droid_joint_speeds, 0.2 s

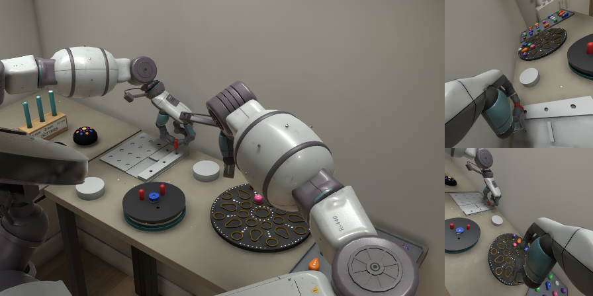R joints 139 30 -83 112 79 -72 47, 679 97 234, 0 -1 -100, 78 62 -1, 13, tips 24 35 133, 26 82 135, 9 54 93. L joints -33 111 59 81 128 -54 -54, 783 511 51, 1 0 -100, -63 78 0, 0, tips 24 -42 132, 27 -71 135, 8 -54 83. Torso joints 282. Camera 20 -719 962, 51 67 -54, 80 -60 2

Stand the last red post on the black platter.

[0.00, 0.00, 0.00, 0.00, 0.00, 0.00, 0.00, 0.89, 0.000, 0.000, 0.000, 0.000, 0.000, 0.000, 0.000, 0.000, 0.000, 0.28, -0.05, -0.01, 0.13, -0.11, -0.19, 0.22, 1.00, 0.000, 0.000, 0.000, 0.000, 0.000, 0.000, 0.000, 0.000, -0.013, 0.000]
